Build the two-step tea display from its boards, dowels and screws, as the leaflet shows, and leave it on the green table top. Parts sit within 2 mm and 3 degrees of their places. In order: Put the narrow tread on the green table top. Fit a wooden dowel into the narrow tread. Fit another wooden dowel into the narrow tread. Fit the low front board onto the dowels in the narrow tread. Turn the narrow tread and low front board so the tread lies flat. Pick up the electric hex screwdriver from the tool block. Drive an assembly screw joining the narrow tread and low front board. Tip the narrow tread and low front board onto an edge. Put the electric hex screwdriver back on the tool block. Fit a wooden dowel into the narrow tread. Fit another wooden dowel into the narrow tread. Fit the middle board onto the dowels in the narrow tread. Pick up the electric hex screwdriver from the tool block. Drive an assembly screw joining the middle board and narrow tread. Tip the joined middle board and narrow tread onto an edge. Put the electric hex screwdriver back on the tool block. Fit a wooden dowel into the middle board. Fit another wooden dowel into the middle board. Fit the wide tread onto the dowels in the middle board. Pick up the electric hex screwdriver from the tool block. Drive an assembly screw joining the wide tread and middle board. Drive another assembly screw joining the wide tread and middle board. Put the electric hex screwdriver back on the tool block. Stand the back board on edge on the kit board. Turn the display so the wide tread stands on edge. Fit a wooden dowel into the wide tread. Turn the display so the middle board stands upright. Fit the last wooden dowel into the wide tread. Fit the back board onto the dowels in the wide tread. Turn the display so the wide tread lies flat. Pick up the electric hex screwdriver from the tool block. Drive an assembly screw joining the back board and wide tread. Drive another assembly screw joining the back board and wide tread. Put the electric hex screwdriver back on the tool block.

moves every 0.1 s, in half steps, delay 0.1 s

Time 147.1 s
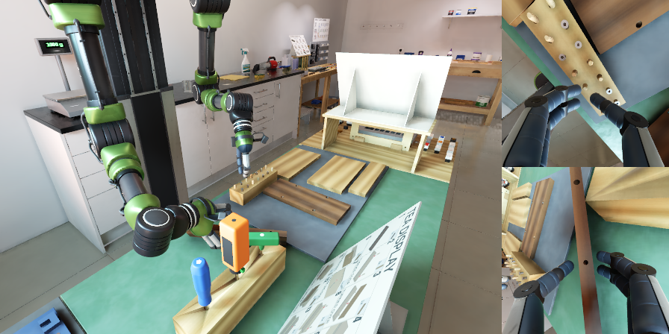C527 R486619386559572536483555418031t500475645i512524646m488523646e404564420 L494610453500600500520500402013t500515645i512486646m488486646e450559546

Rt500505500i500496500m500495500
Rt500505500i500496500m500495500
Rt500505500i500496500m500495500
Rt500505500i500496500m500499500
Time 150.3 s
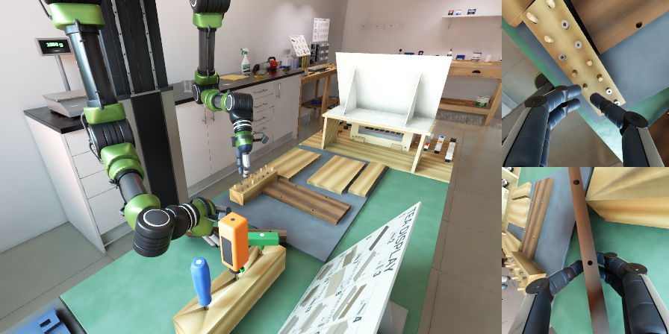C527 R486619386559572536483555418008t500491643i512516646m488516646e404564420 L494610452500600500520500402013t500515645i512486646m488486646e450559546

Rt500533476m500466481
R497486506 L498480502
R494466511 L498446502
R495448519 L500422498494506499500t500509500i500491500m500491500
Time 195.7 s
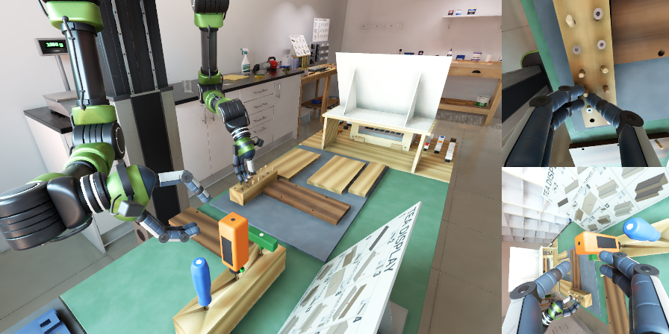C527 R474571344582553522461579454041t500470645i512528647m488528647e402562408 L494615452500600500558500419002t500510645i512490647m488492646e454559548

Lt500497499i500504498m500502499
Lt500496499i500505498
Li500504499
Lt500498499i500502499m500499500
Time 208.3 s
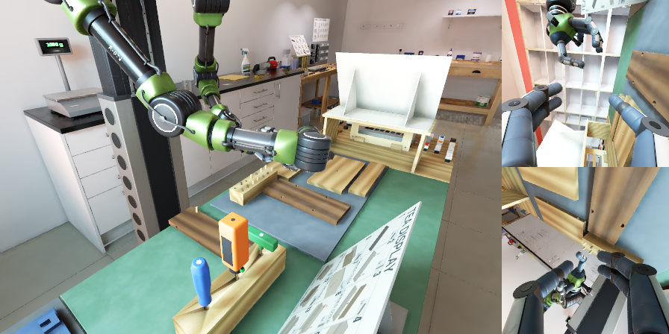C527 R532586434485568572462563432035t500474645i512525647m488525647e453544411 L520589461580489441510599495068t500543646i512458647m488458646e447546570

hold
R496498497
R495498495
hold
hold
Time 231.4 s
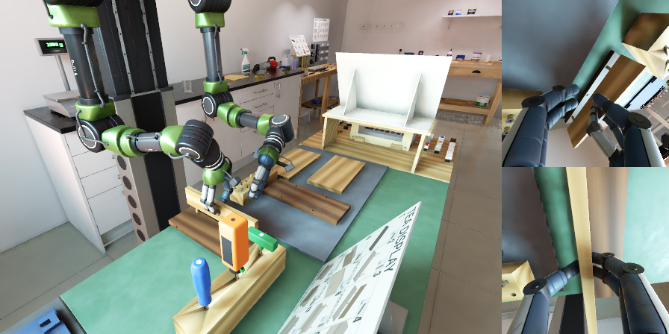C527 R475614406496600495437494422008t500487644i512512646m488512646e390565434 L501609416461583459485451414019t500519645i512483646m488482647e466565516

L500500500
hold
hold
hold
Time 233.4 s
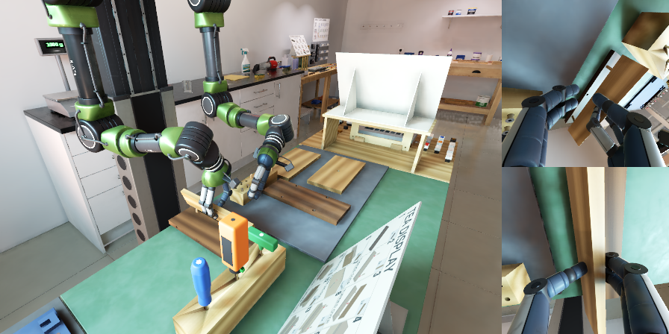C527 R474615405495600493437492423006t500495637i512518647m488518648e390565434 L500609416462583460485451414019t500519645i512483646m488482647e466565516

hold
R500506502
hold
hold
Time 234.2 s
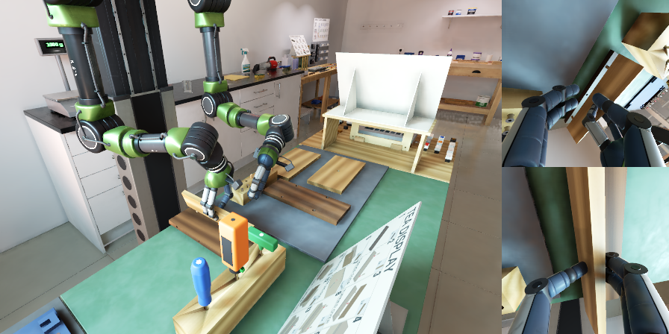C527 R475617406489599487438483423006t500496638i512519648m488518648e390565433 L500609416462583460485451414019t500519645i512483646m488482647e466565516

R505538509475500520500
R503536507477500521500
R499518504486500514500
R498498502t500524485i500459477
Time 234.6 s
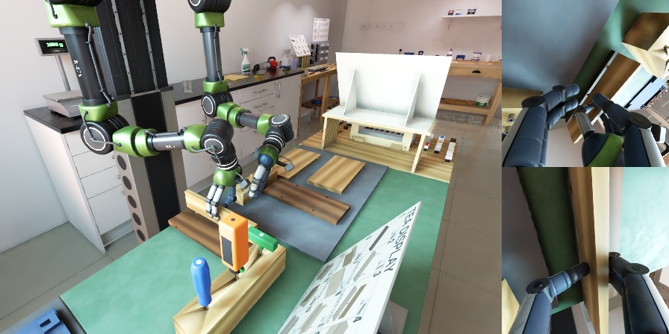C527 R476620408477593471442463428005t500499635i512521648m488521649e395565431 L501609416462583459485451414019t500519645i512483646m488482647e466565516

R496492499
hold
hold
hold
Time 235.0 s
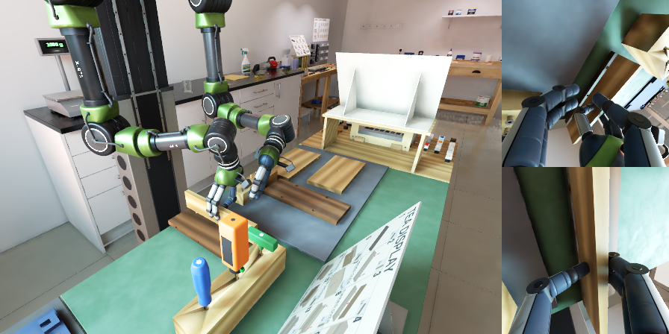C527 R476619407475592471442461428005t500498637i512520648m488520649e395565431 L501609416461583460485451414019t500519645i512483646m488482647e466565516

hold
hold
hold
Rt500520488i500468485m500466484 L498488540509494495500t500497500i500503500m500504500
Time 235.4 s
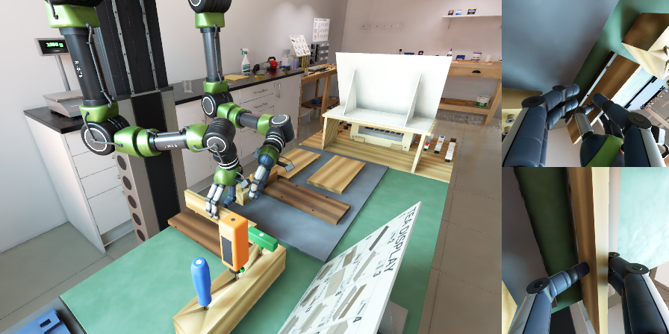C527 R476619407475592471442462428005t500498637i512520648m488520649e395565431 L501609416461583460485451414019t500519645i512483646m488482647e466565517

R500498502t500507496i500488496m500488496 L495478582520490491500t500490496i500507497m500508497
Rt500499500i500501500m500501500 L491472614526490488500t500497500i500502500m500503500
Rt500498501i500502500m500502500 L484470617528494486500t500488495i500509497m500509497
Rt500497501i500502499m500502499 L464472604522506489500t500503502i500499502m500498502
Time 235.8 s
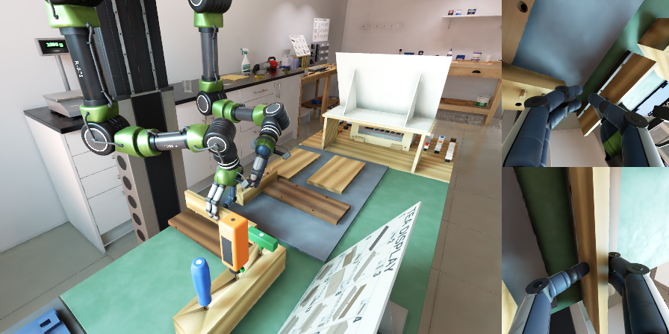C527 R476619407475592471442462428009t500497637i512523649m488522650e395565431 L500605430468589467487462408009t500513644i512487645m488487646e459565523

Rt500496501i500503499m500503499 L439472584518514491500t500493497i500506498m500506498
L411478555513512492500t500506503i500496502m500496502
R502492502t500498500 L393482528512504490500
R508464513t500495502i500499499m500500499 L383492496504500486500
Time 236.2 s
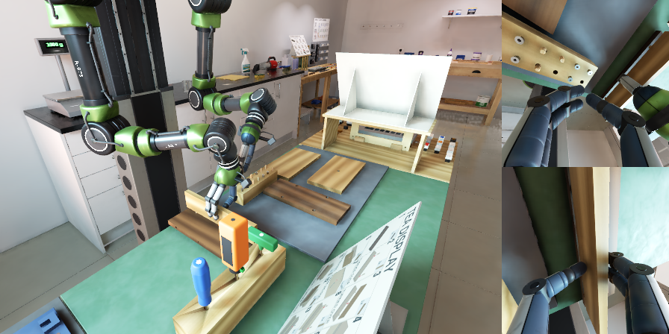C527 R476619407475592471442461428016t500493638i512526648m488525649e395565431 L489601444473594479480473406005t500511644i512489646m488489646e449562533

R517430521500500498500t500490508i500492499m500490498 L385502472496500483500
R522408516507500495500t500492507i500496499m500494498 L394514449487506482500m500499500
R526404500514500490500 L405522433480512483500
R524420477523500483500t500502499i500494498m500493498 L415528420476518486500
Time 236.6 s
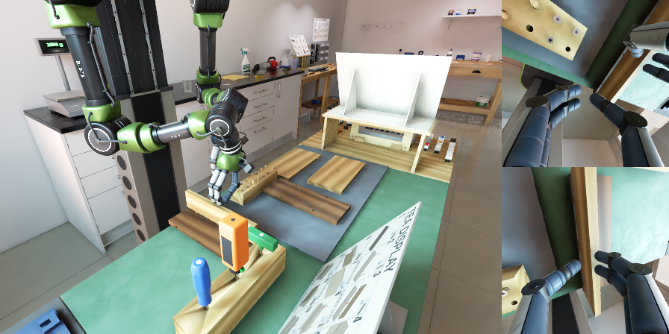C527 R479606410477593473441464427020t500484645i512522647m488520647e398565430 L469602439483596477476473407012t500515646i512486647m488486647e452559548

R522440459530500476500t500516492i500483494m500484494 L424528417473520490500
R520462448535500473500t500500501i500495500m500496500 L449520439481516495500
R520478446535498473500t500497502i500501501m500501501 L472510469
R520492448535498473500t500508497i500493498m500493498 L491502491496502499500
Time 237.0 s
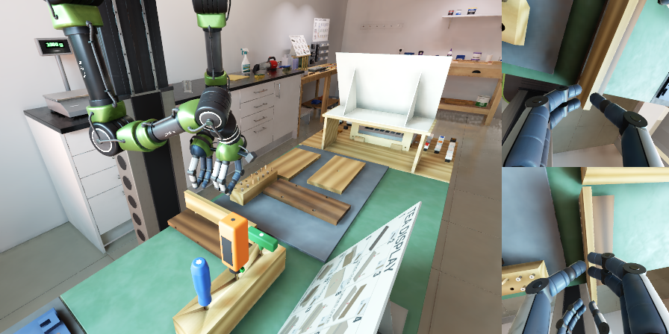C527 R484596403492599491438487423005t500490643i512513645m488511645e402565428 L457606426485593467464463414012t500515646i512486647m488486647e462560546

R520502450533498473500t500496501i500500501m500502501
R520514450533500471500i500501501
R522526449533500471500 L500500502
R520548448535500473500
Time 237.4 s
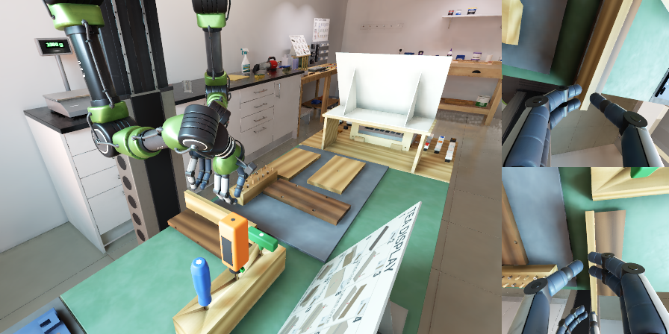C527 R488597394509599512439515422009t500486644i512513646m488513646e405565425 L457606425486593466464463415012t500515646i512486647m488486647e463561545

R517558452532500475500t500499501
R511546467523500481500
hold
hold
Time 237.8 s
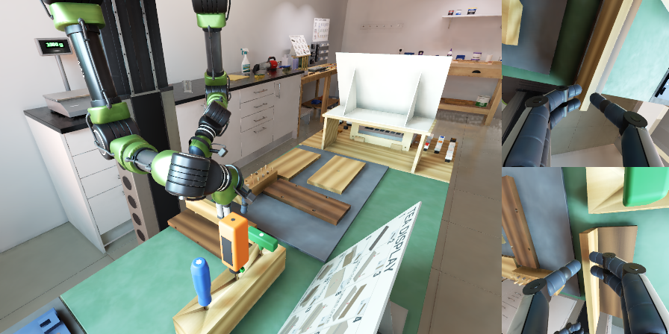C527 R492606387523593530443537427013t500484646i512514646m488514646e408564419 L457606425486593466464463415012t500515646i512486647m488486647e462561545

hold
hold
hold
hold
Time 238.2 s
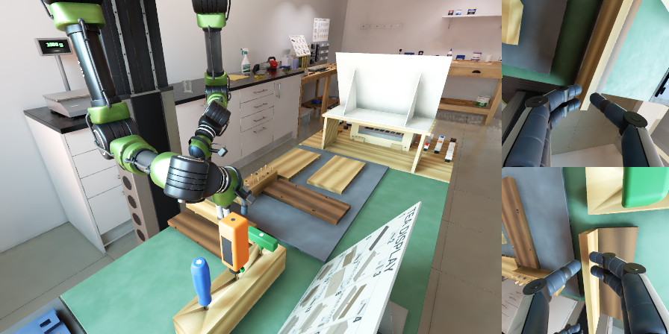C527 R492606387523593530443538427013t500484646i512514646m488514646e408564419 L457606426486593466464463415012t500515646i512486647m488486647e462561546

hold
R496514497 L496514497
R495528495 L495526495
R495532495 L497532495
R497528495 L498528500
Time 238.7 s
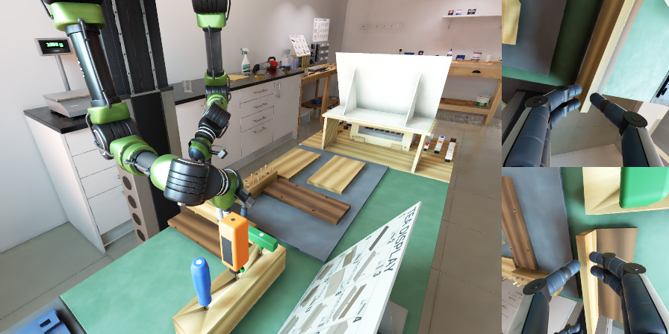C527 R491608386523593530443538427013t500484646i512514646m488514646e408564419 L457608425486593466464463415012t500515646i512486647m488486647e463561545

R496524497 L500526502
R496530499 L499532504
R496538499 L501540504t500501501
R498544500t500503500 L501546504
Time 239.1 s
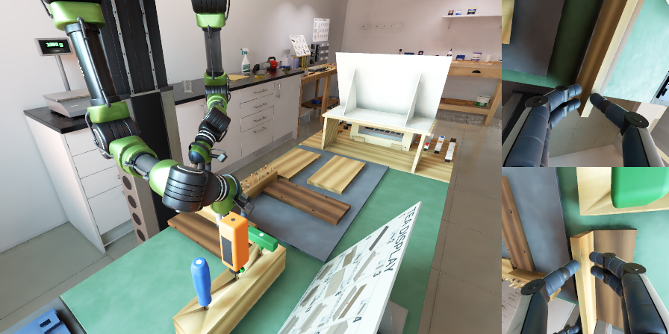C527 R491611386524592530444539427015t500482645i512514646m488514646e409563418 L456610425485592463464461415012t500516645i512486647m488486647e463560545

R496548497 L499550504
R496550499t500504500 L499554504
R498548500t500505500 Lt500499502
R500540502t500507501 L500544502t500498502
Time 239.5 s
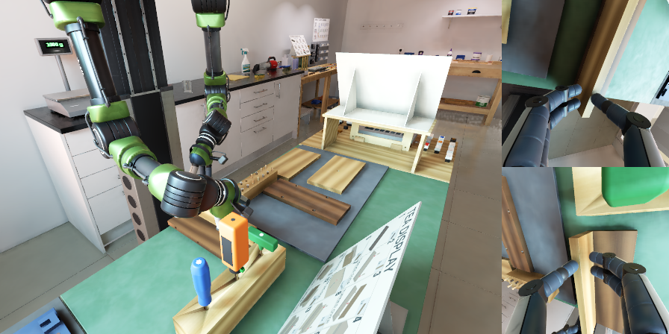C527 R491613386526592531444540427017t500481645i512514646m488514646e409563418 L457613425485591462465459416014t500517644i512486647m488486647e462560545

R503504492500500500500t500504501i500504500m500504500 L503502492502500500500
hold
R503506494500500502500t500504501m500503500 Lt500496502
Rt500505500
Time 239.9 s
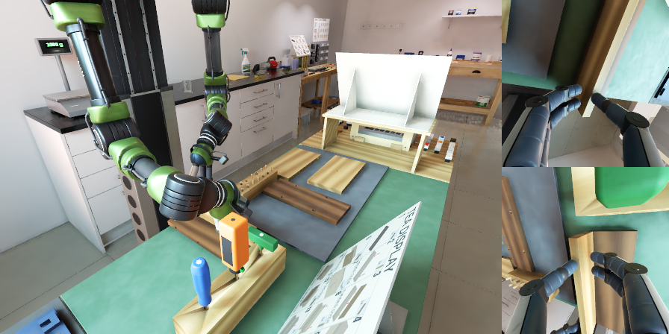C527 R491613385527591532445542428020t500480646i512516646m488517646e409564417 L457612425484590460465457417013t500516646i512486647m488486647e462561546

Lt500499501
R502504500t500507499i500499500m500499500 L502504500t500502501i500497500m500497500
R503480505495502507500 L500484500509500497500t500503500
R503456509492502511500 L498460500513502496500t500503500
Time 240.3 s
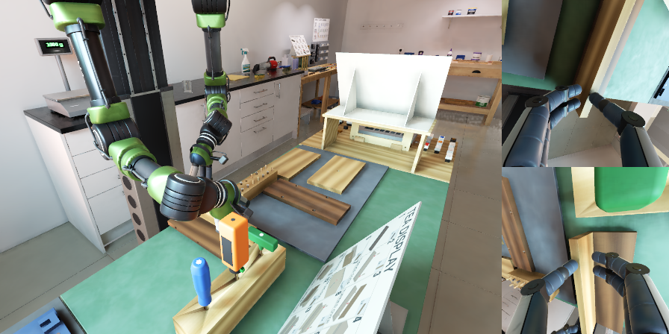C527 R491613385526591532445542428020t500481647i512518646m488518646e409564417 L457612424484591461465458416012t500515647i512485647m488485647e462561546

R503454509493502509500t500504498 L498458500t500502499
R499472506t500498499
Rt500496500 Lt500501499
hold
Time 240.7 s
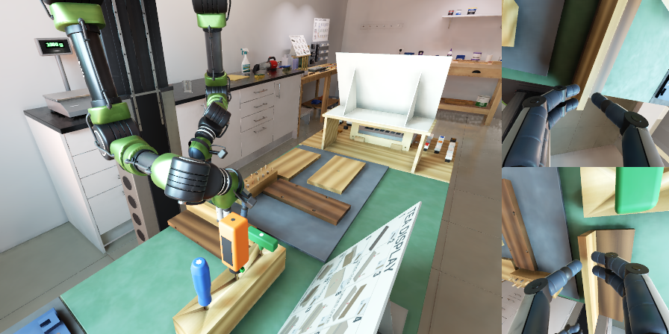C527 R492607386522593529442536427014t500486645i512517646m488517646e409564419 L457607424486593466464463414017t500518646i512483647m488483647e463561544

L498500502
hold
hold
hold
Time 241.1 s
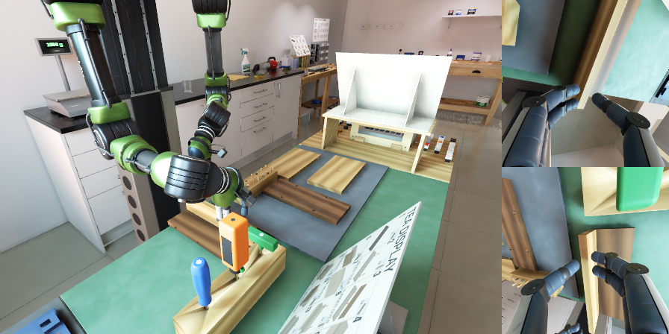C527 R492606386522593528442536427017t500482646i512517646m488517646e409564419 L457606424486593466463463414018t500518646i512483647m488483647e463561544

L496502501
hold
hold
L500500500
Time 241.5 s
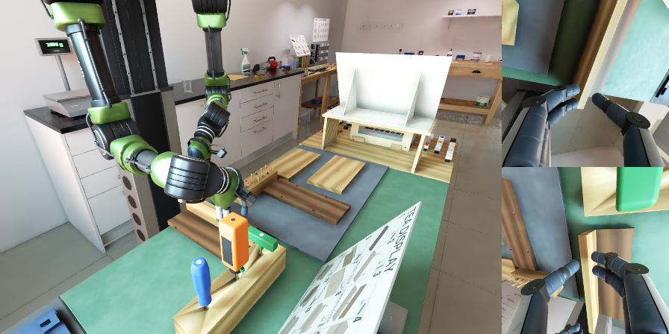C527 R492606386522593528442536427017t500482646i512517646m488517646e409564419 L456607424486593466463463414018t500518646i512483647m488483647e463561544

hold
hold
B496500500
B483500500
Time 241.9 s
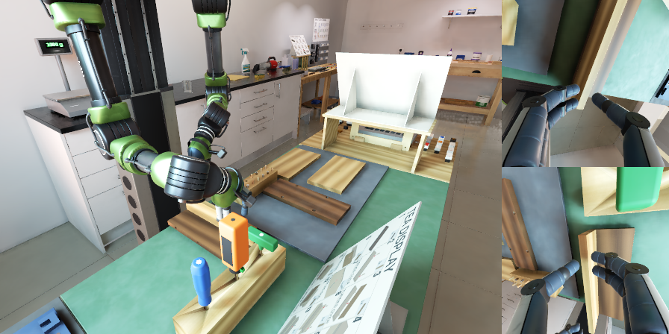C527 R492606386522593528442536427017t500482646i512517646m488517646e408564419 L457607424486593466463463414018t500518646i512483647m488483647e462561544

B467500500
B457500500
B457500500
B465500500
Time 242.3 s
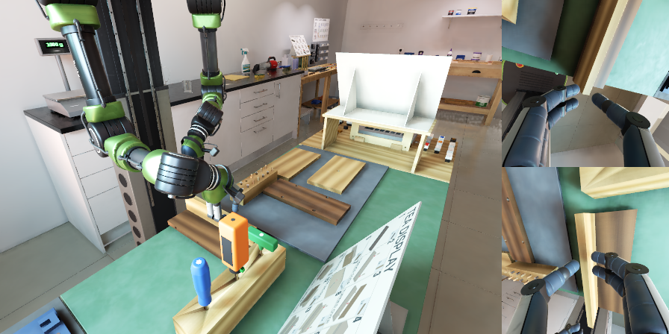C527 R483607393522593529442536427017t500482646i512517646m488517646e399564426 L448607431486593466463463414018t500518646i512483647m488483647e454561552

B481500500
hold
hold
hold
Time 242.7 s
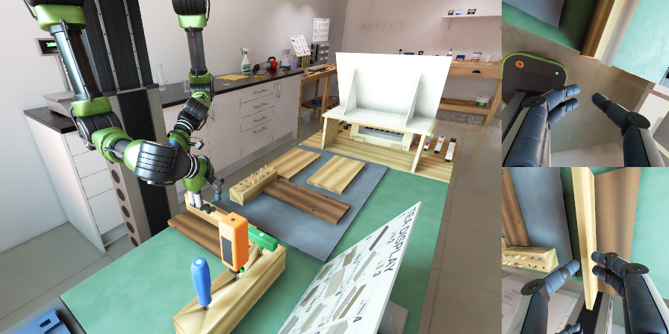C527 R473606400523593528442536427017t500482646i512517646m488517646e392564432 L438606439486593466463463415018t500518646i512483647m488483647e446561557

hold
hold
hold
hold
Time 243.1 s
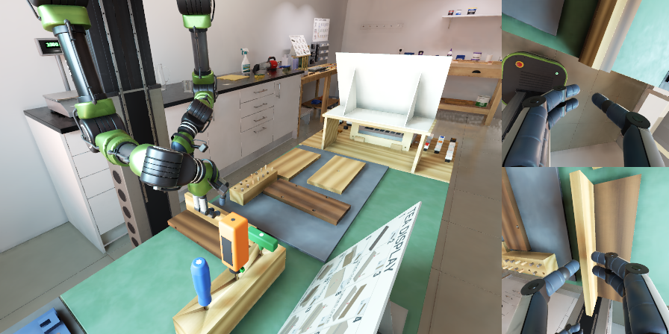C527 R475606399522593528442536427017t500482646i512517646m488517646e392564432 L440607437486593466463463414018t500518646i512483647m488483647e446561557

hold
hold
hold
hold
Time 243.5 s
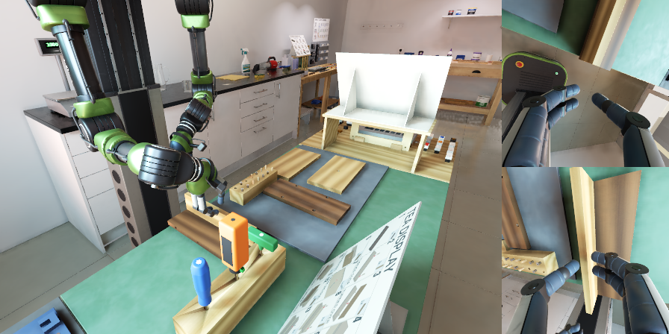C527 R475607399522593529442536427017t500482646i512517646m488517646e392564432 L440607437486593466463463414018t500518646i512483647m488483647e446561557

R497474465502496490500t500498500i500502500m500502500 L521474481507506495500t500501500i500499500m500499500
R501452429505492481500t500491500i500509500m500509500 L545452456513512492500t500506500i500493500m500494500
R519436402506488475500 L569444430518516489500t500506500m500494500
R539436403506486473500 L579460421520518487500
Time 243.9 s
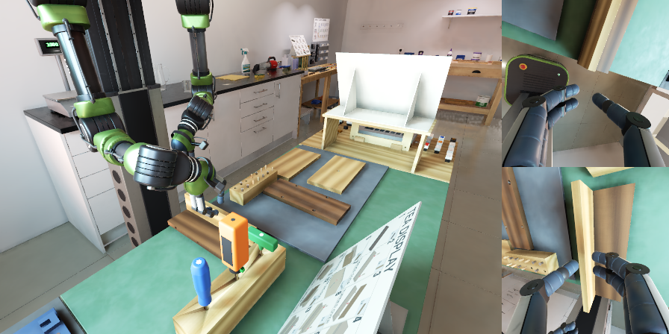C527 R475602394526592530446540426023t500480646i512519646m488519646e394563428 L443603434487594470460467415021t500520646i512481647m488481647e446563551

R562432423504486472500 L583478418522518487500
R577428447503488470500 L585494420522518487500
R587422475499490469500 L583510424522518487500
R589420498497492467500 L578526429523518485500
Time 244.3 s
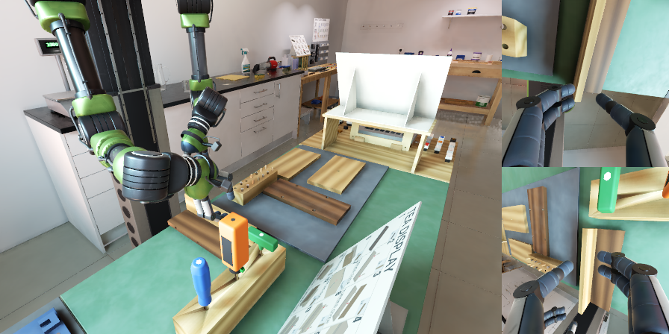C527 R485591378539585536460551424035t500474646i512526646m488526646e403557414 L458599419491598484448482416030t500524646i512476647m488477647e450565525

R590424522495490465500 L573546432520518487500
R591434542496486463500 L564556439518516489500
R592446561496484463500 L542542462
R587458568495482467500 L519520483
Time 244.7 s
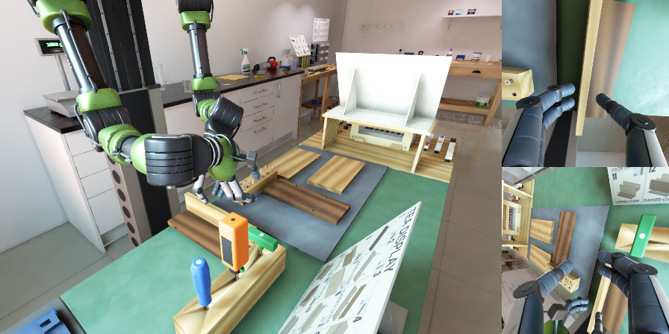C527 R502577380553576537477556420035t500473646i512526646m488526646e411554410 L472606407498600498438497421031t500524646i512476647m488477647e457561503

R559474552497488477500
R526486528 L499498504498500498500
hold
hold
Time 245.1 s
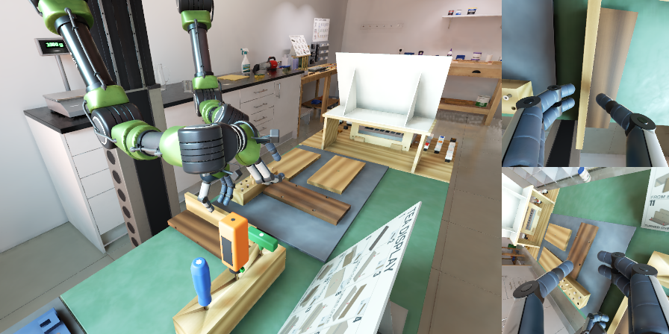C527 R514571389561568540492556418035t500473646i512526646m488526646e415552411 L475609404500600500437499422031t500524646i512476647m488477647e459560500

hold
hold
hold
hold
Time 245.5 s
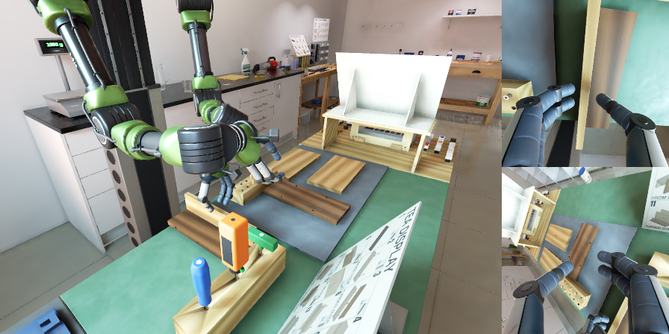C527 R514571389562568541492557418035t500473646i512526646m488526646e415552411 L475609404500600500437500422031t500524646i512476647m488477647e459560500

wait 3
L500498502
hold
hold
L497522506
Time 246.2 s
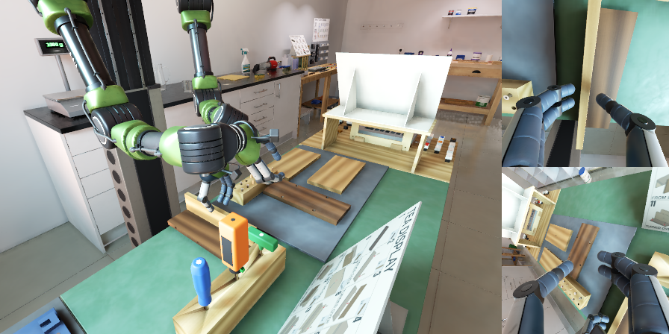C527 R514572389562568541492557418035t500473646i512526646m488526646e415552411 L475609404500600500437500422031t500524646i512476647m488477647e459560500

L495544505
L495556505
L497546504500500500500
L497528504
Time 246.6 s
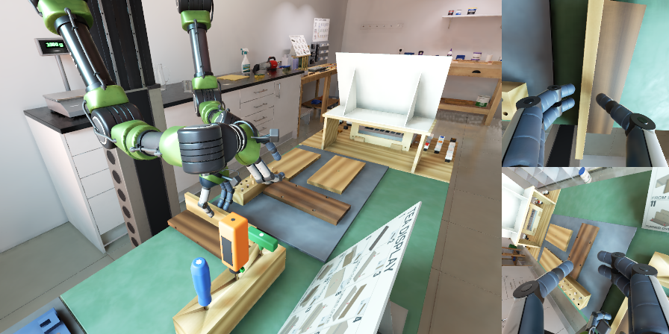C527 R514571389562568540492557418035t500473646i512526646m488526646e415552411 L474615405500600500437500422031t500524646i512476647m488477647e458560501

hold
hold
Lt500495500i500505500m500505500
Lm500506500
